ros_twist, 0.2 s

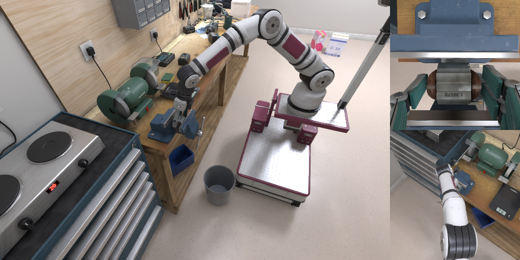R 668 -556 789, 0 -26 -97, -100 0 0, 73. Camera 1288 -194 1428, -64 -29 -71, -38 92 -3

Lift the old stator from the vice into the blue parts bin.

twist: {linear: {x: 0.002, y: 0.000, z: 0.000}, angular: {x: 0.00, y: 0.00, z: 0.00}}
gripper: {position: 0.040}
